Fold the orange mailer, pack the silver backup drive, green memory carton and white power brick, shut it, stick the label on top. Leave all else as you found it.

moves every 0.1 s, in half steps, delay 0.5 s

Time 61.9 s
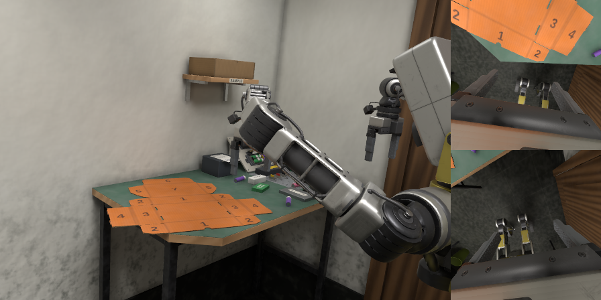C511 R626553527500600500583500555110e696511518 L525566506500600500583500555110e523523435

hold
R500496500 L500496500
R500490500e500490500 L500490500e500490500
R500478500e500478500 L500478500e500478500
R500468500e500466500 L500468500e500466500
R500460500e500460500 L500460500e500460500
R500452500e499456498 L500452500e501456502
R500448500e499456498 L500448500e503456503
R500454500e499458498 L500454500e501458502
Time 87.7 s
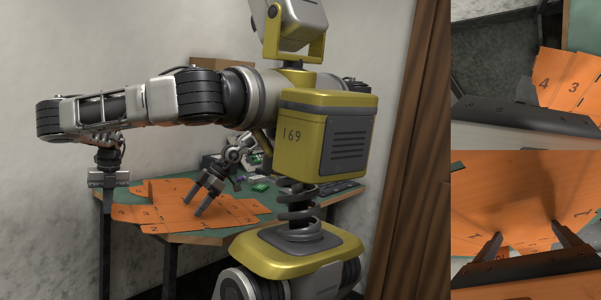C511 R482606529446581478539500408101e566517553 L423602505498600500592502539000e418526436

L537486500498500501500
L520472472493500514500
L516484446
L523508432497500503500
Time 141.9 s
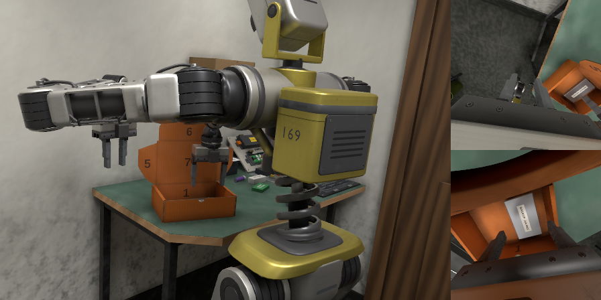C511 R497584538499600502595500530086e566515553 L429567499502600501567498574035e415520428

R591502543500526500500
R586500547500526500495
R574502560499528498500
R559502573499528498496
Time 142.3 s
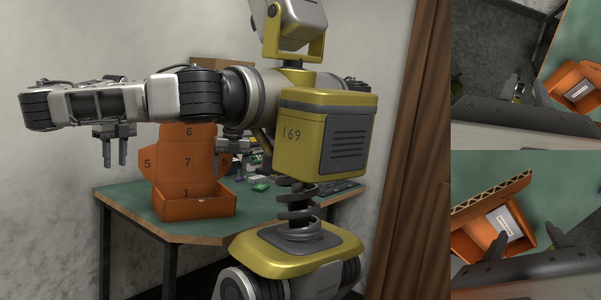C511 R513581545499600502599501513079e581513555 L429567499502600501567498574035e415520428

R540502588500526500500
R525502595500524500497
R518504596500524500500e488494505
R515504596500524500500
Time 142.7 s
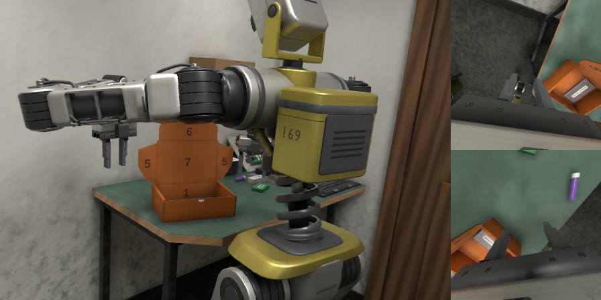C511 R534582557499600502599501490070e605512550 L429567499502600501567498574035e415520428

R515506599500524500500
R514514594500524500500
R509540571503518500500
R506562546503510500500
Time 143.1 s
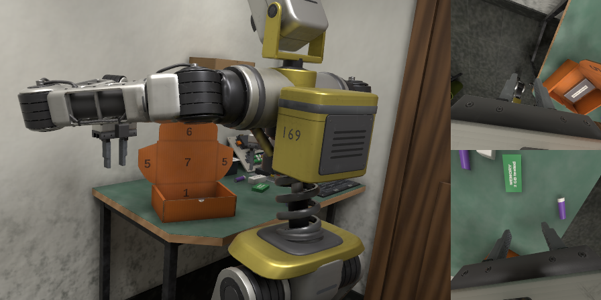C511 R541583577499600501596501471063e607512550 L429567499502600501567498574035e415520428

R503546521
R501516507
R500500500
hold
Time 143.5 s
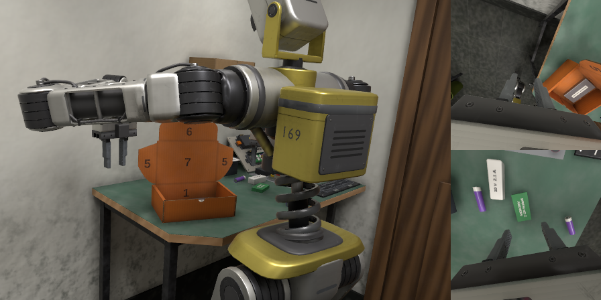C511 R544585595499600500590501456063e601513552 L429567499502600501567498574035e415520428

R500506500
R501532502500502500500
R503558503
R503564503
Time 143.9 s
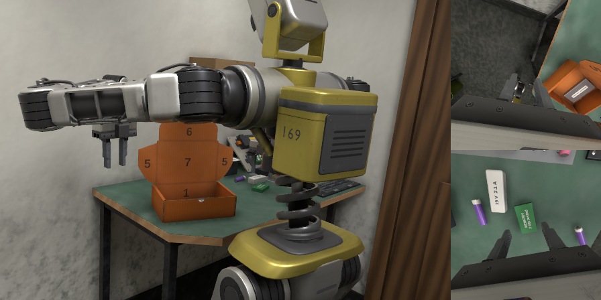C511 R545593599499600501589501454063e597517552 L429567499502600501567498574035e415520428

R501554502500500500497
R500534500
R500516500500500500496
R500506500500500500497
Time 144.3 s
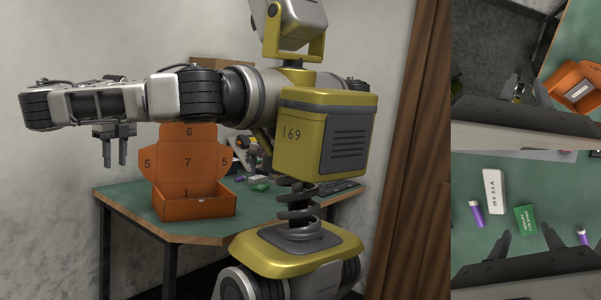C511 R545599600499600501588501453063e595520552 L429567499502600501567498574035e415520428

hold
R500500500500500500497
hold
R500498500500500500497
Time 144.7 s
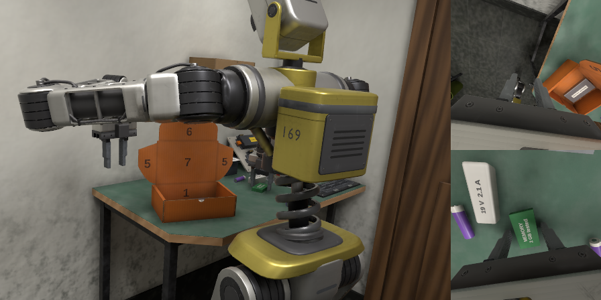C511 R545607600499600501588501453059e592524552 L429567499502600501567498574035e415520428

hold
R500500500500500500497
hold
R500500500500500500497
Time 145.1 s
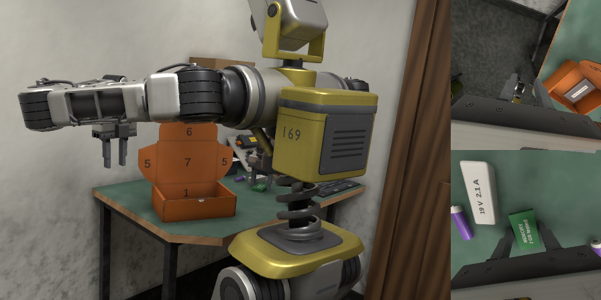C511 R545608600499600501588501453054e592524552 L429567499502600501567498574035e415520428

hold
R500500500500500500497
hold
hold
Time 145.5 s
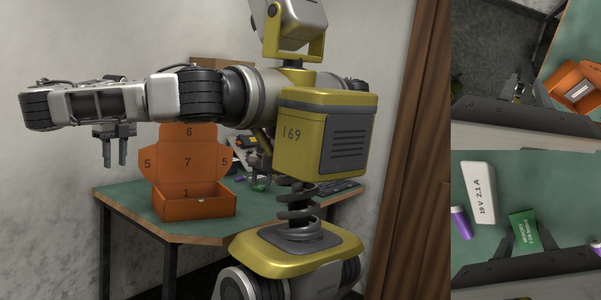C511 R545608600499600501588501453048e592524552 L429567499502600501567498574035e415520428

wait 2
R500486500
R500468500
R500440500
R500418497500498500500
R497412481500496500500
R494422460500492500500
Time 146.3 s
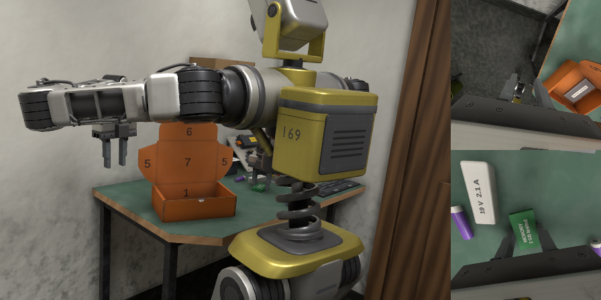C511 R545607600499600501588501453043e592524552 L429567499502600501567498574035e415520428

R490450434500484500500
R487478416500480500500e535480491
R485496407499478498500
R484500405499478498500
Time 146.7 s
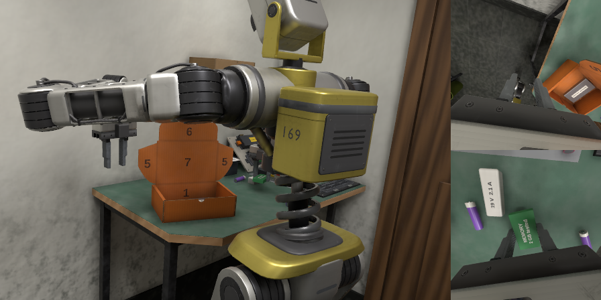C511 R545593599499600501589501454043e598517552 L429567499502600501567498574035e415520428

R484502405499478498500
R479502407500478500500
R468502411500478500500
R453502419497476500500
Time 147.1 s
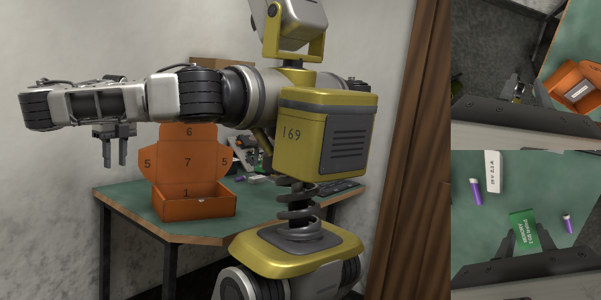C511 R543584586499600502593502463043e605513551 L429567499502600501567498574035e415520428

R436502433497476500500
R424500447500476500500
R417500453500476500500e415502519
R413500459500478500500e408500514
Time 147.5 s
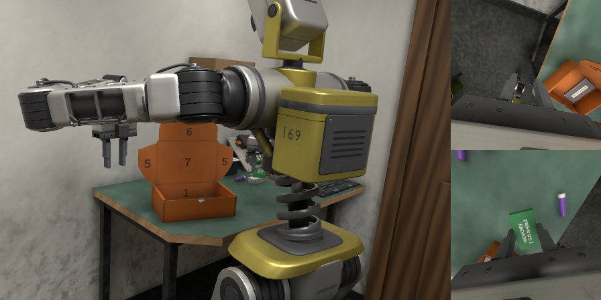C511 R538584563499600502598501482043e607513550 L429567499502600501567498574035e415520428

R412500460500478500500
R413500459500476500500
R413500459500476500500
R413498459500478500500
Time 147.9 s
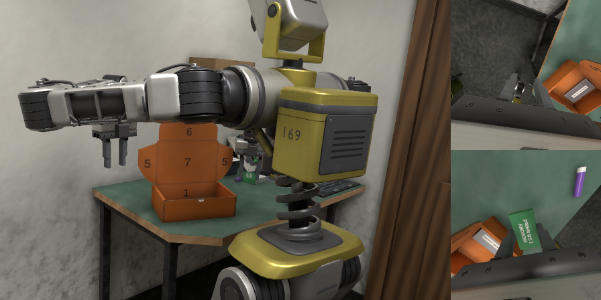C511 R523584549499600502600501500043e592514554 L429567499502600501567499574035e415520428

R413498459500478500500
R413500462498478501500
R413500462500480503500
R415502460501484502500
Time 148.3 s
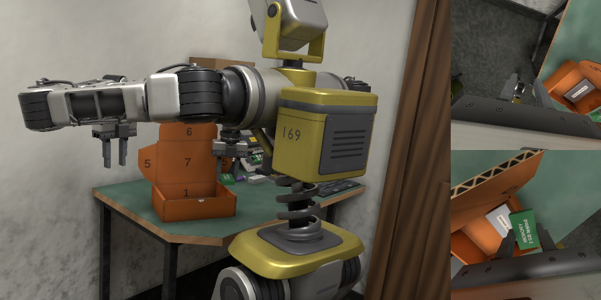C511 R507584542500600502599500515043e576515555 L429567499502600501567499574035e415520428

R418512468
R431520478500496500500
R460514490
R487504498
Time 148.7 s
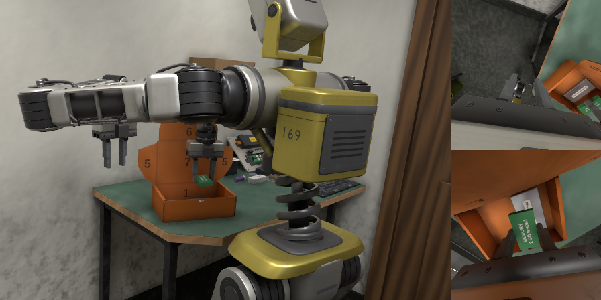C511 R485584532500600501594500534043e551517549 L429567499502600501567499574035e415520428

hold
hold
hold
hold
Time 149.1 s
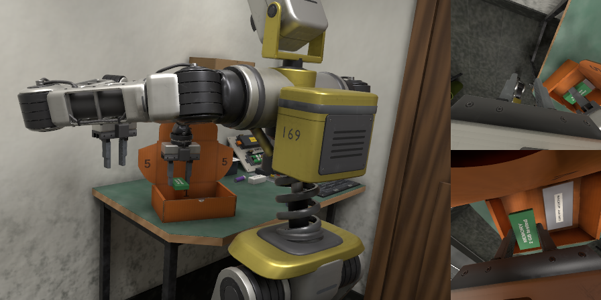C511 R469587525500600501592500540043e538519541 L429567499502600501567499574035e415520428

R500534500
R502568499
R500582497
R500574497
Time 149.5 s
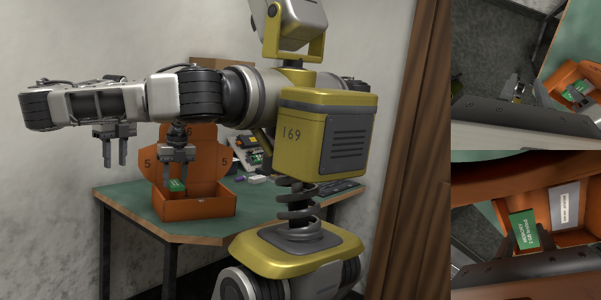C511 R468587525500600501592500540043e538519541 L429567499502600501567498574035e415520428

R502554499
R500530500
R498514501
R500506500500502500509
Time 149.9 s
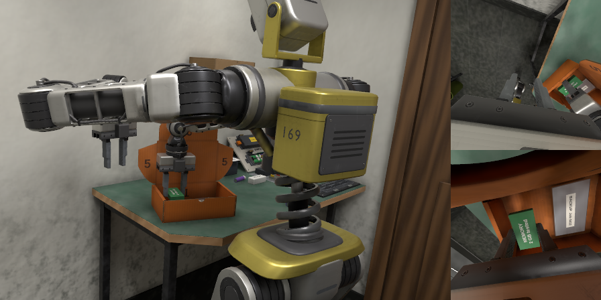C511 R468599525500600501592500540043e537525539 L429567499502600501567498574035e415520428

hold
hold
hold
hold
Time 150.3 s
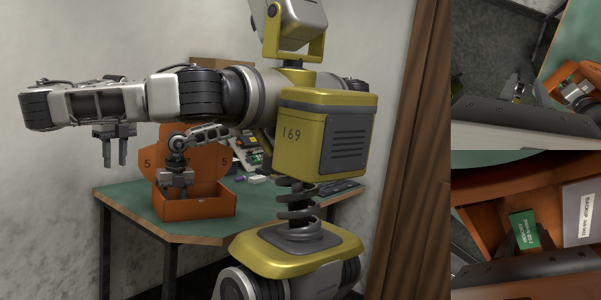C511 R468607525500600501592500540043e536529537 L429567499502600501567498574035e415520428

hold
R503454500
R507410502
R517396507500502500500
R532406512502506499500
R558432524503514497500
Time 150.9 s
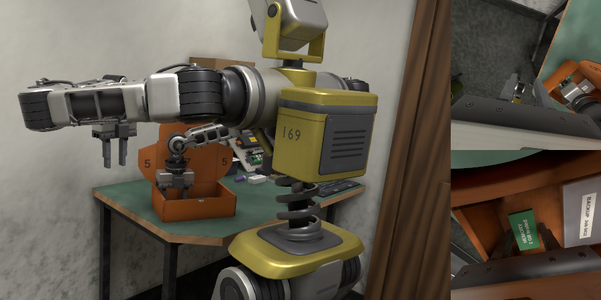C511 R468607525500600501592500539052e536530537 L429567499502600501567498574035e415520428

R581460535506522498500
R595484542507526496500
R598496545507528496500
R599502543506528495500
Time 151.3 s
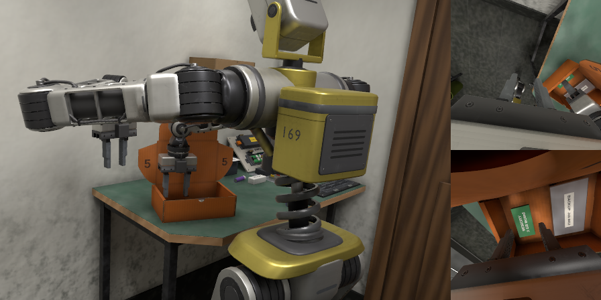C511 R471589526499600502593500538052e541519543 L429567499502600501567498574035e415520428

R599502543506526495500
R598502545507526496500
R598500545507528496500
R599500543507528496500e589486502
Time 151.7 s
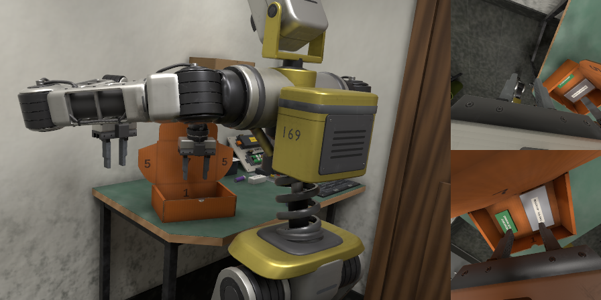C511 R486581532501600506597498524052e554514550 L429567499502600501567498574035e415520428

R598500545507528496500e590484496
R593500551507528496500
R584500562509528495500
R560502580510528496500
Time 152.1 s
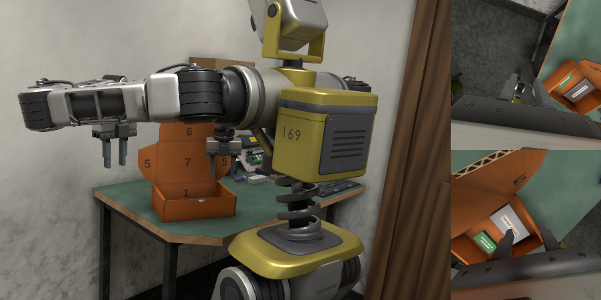C511 R511582543506599511600494501052e579512555 L429567499502600501567498574035e415520428

R538502597510526499500
R520502605510524499500
R510502606510524499500
R506502607510522499500
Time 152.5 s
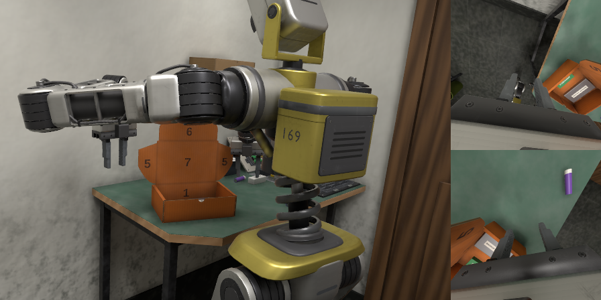C511 R532582554511598515598492479052e597510553 L429567499502600501567498574035e415520428

R506502607508522501500
R506502607508522501500
R504502608511522501500
R503502606511522501500
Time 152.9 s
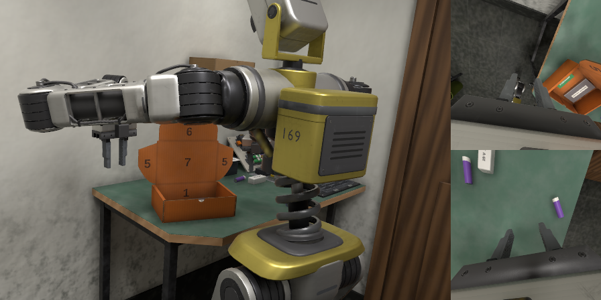C511 R540582575515597519591494460052e599510552 L429567499502600501567498574035e415520428

R503510604511522501500
R502536584508518501500
R500556558506512500500
R499542530
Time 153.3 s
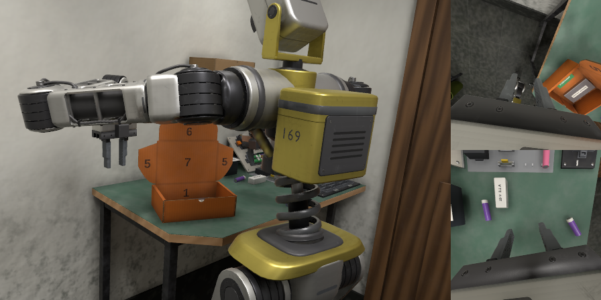C511 R541583599519596522583497444052e591512554 L429567499502600501567498574035e415520428

R497516508503500500500
hold
hold
hold
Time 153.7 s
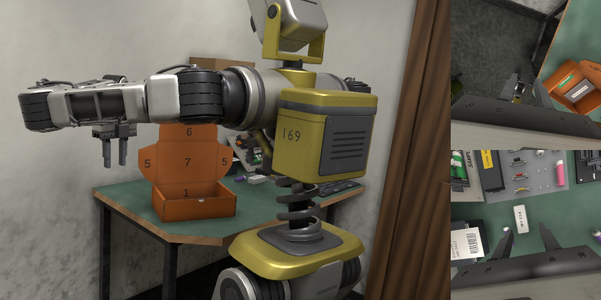C511 R543588619523594525573500432052e576518554 L429567499502600501567499574035e415520428

hold
R501520504
R501540507500502500500
R501550504
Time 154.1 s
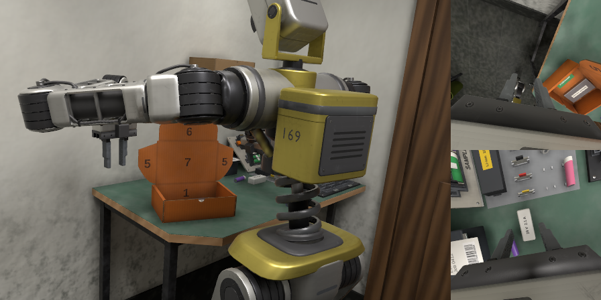C511 R543591621523594526572501431052e575519554 L429567499502600501567498574035e415520428

R500546503
R500532500
R500516500
hold
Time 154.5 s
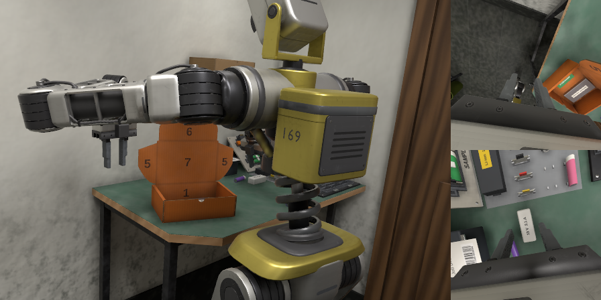C511 R543596622523594526572501431052e572522553 L429567499502600501567498574035e415520428

hold
R498500501500500500477
hold
hold
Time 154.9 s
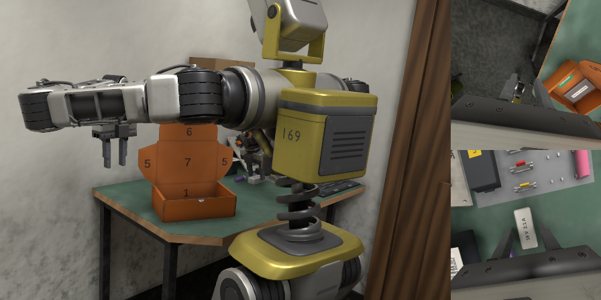C511 R543603622523594526572501430052e568527552 L429567499502600501567498574035e415520428

hold
hold
hold
hold
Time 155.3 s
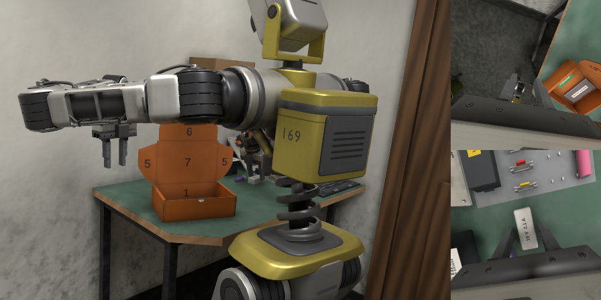C511 R543603622523594526572501431036e568527552 L429567499502600501567498574035e415520428

hold
R502486499
R502468499
R500436500
R500412494
R497408476500492500500
R494422454498482501500e572442506
R493452429497472500500
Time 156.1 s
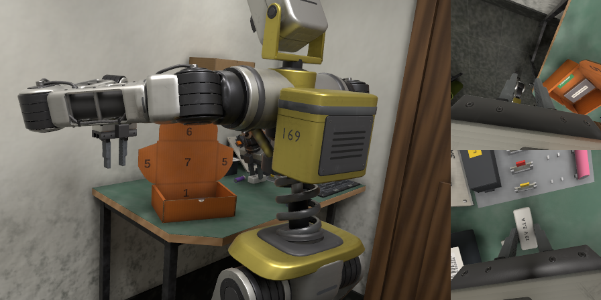C511 R543600622523594526572501431034e570525553 L429567499502600501567498574035e415520428

R490480410497464500500
R488498401497462500500
R487502400496462501500
R485502398496460501500
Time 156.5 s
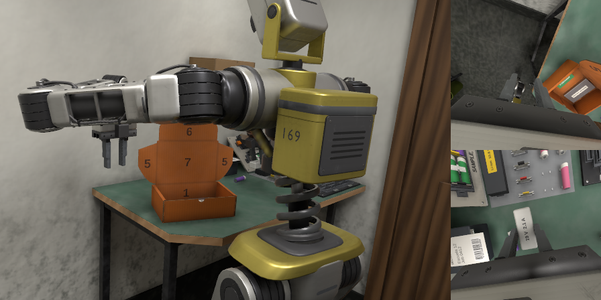C511 R542584619522594527575502434034e579516555 L429567499502600501567498574035e415520428

R485502398496460501500
R484502400496460501500
R480502401497460500500
R472504402500460500500
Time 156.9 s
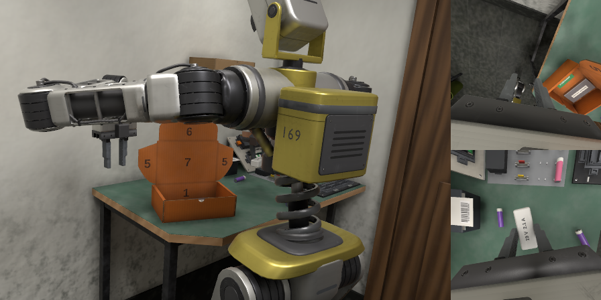C511 R540579599514594530590501456034e595509554 L429567499502600501567498574035e415520428

R465504403502460499500
R458502407503460500500
R452500412503462500500e461496513
R440500422503468500500
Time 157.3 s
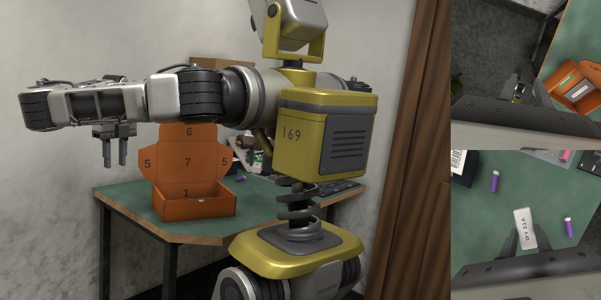C511 R536579575502595531599501488034e604509551 L429567499502600501567498574035e415520428

R426500434503476500500
R416500443500484500500
R409498454500490500500
R409500460500492500500
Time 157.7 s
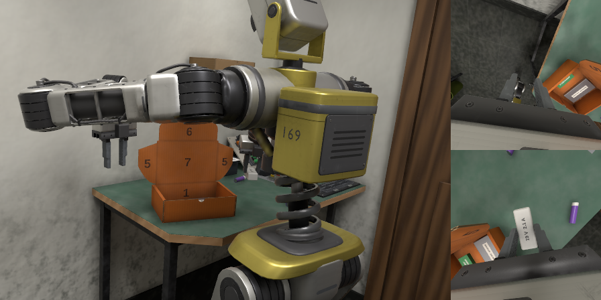C511 R527580554493594532598501518034e599509552 L429567499502600501567499574035e415520428

R408500461501492502500
R408498461501492502500
R406500463501494502500
R411510472501494502500
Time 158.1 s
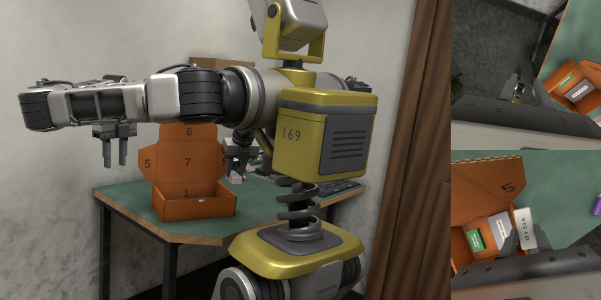C511 R512580543489594532595501531034e584510555 L429567499502600501567499574035e415520428

R423520479501494502500
R455514489
R486504496
hold
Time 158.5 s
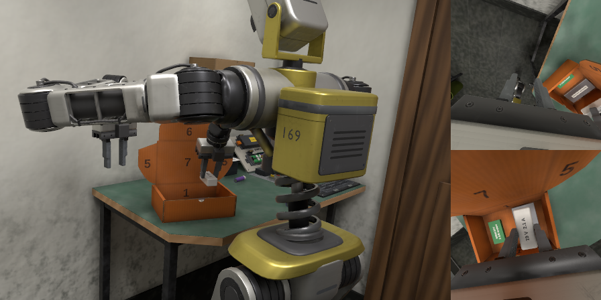C511 R489580533487594532593500536034e557513551 L429567499502600501567499574035e415520428

hold
hold
hold
R498532501
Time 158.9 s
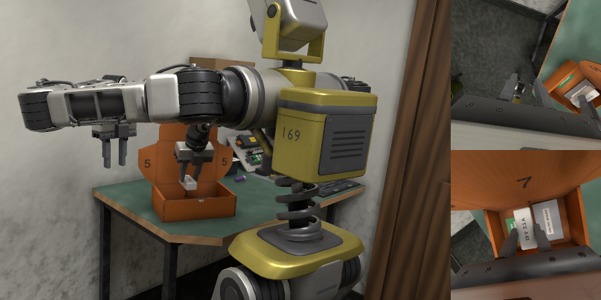C511 R478583530486593533592500539034e547515547 L429567499502600501567498574035e415520428

R500566503
R501582502
R498574501
R500552500
R500530500
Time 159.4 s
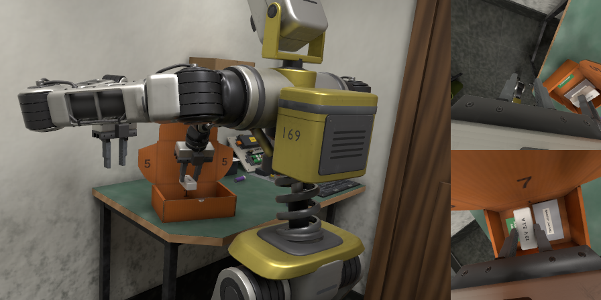C511 R478583531485593533592501539034e547517547 L429567499502600501567498574035e415520428

R500514500
R500506500500500500510
hold
hold
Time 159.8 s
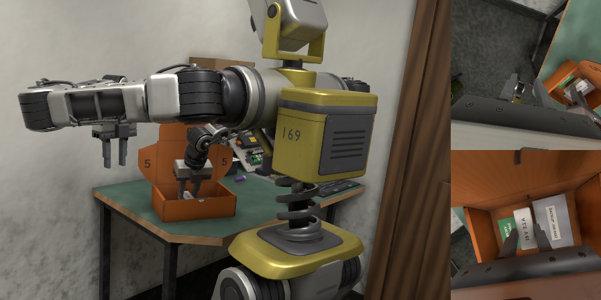C511 R478600531486593533592500539034e546525545 L429567499502600501567498574035e415520428

R500500500
hold
hold
R502456496 L505472536507470496488
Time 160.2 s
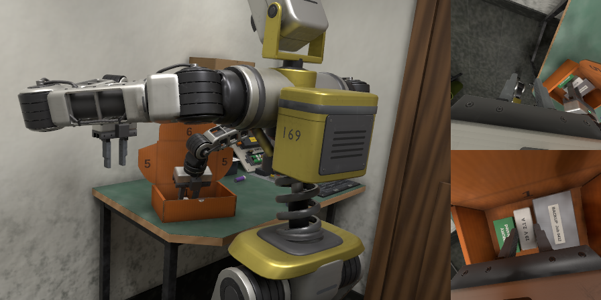C511 R478602531486593533592501539038e546526544 L429567499502600501567498574035e415520428

R506410495500502500500 L510442569516442494476
R517396498496510501500 L513430582519432494500
R532404504491522505500 L512434580519430494488
R552418510484538509500 L513436582519432491500
R568430517478552514500 L517440583519434491500
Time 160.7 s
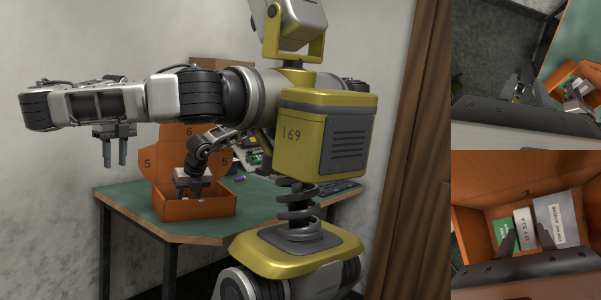C511 R478602531486593533592500539044e546526544 L429567500502600501565498576035e415520428

R578438525475560517500 L528454587518438490500
R582444527472562517497 L542468588516446488500
R581446525471566515500 L557480580513456491500
R581446525472568514500 L569488567510466494500
